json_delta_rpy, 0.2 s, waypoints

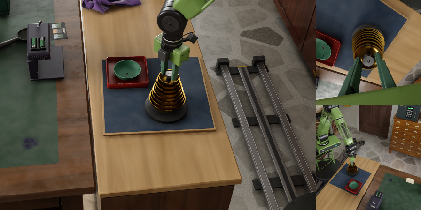R 739 58 167, 0 1 -100, -92 38 0, 32. Camera 399 1276 1332, 20 -67 -72, -94 -34 5

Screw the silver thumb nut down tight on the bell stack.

{"arm": {"position": {"x": 0.0, "y": -0.2, "z": -0.2}, "rotation": {"roll": 0.0, "pitch": 0.0, "yaw": 20.0}}}
